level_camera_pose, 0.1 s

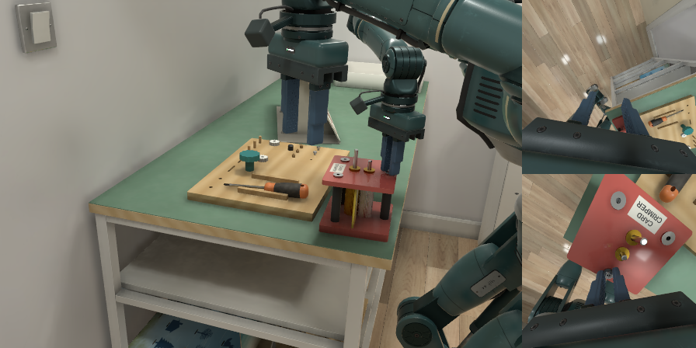R 268 378 948, 0 100 0, -46 0 89, 15. L 58 205 646, 0 100 1, -53 0 85, 46. Base. Camera 1310, 1 39 92, 100 -1 0
R567595487500600500454500589015 L515551411500600501447500585046 B500500500

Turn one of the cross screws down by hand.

R567595487500600500418500557014
